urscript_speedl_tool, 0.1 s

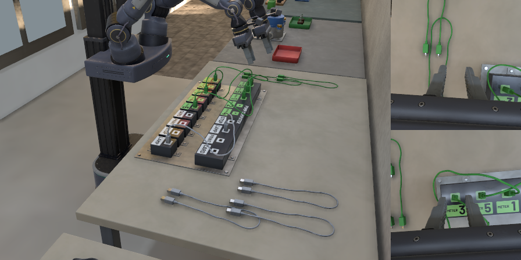R 234 589 1595, 36 92 -12, -33 1 -94, 30. L 331 587 1722, 37 92 -13, -33 0 -94, 30. Base. Camera 754, 0 50 86, 100 0 0

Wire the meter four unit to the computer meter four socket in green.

speedl(in_tool([0.000, 0.000, 0.000, 0.00, 0.00, 0.00]), a=5) # right
rq_move(186) # right
speedl(in_tool([0.000, 0.000, 0.000, 0.00, 0.00, 0.00]), a=5) # left
rq_move(186) # left
set_base([0.190, 0.177, 0.00])
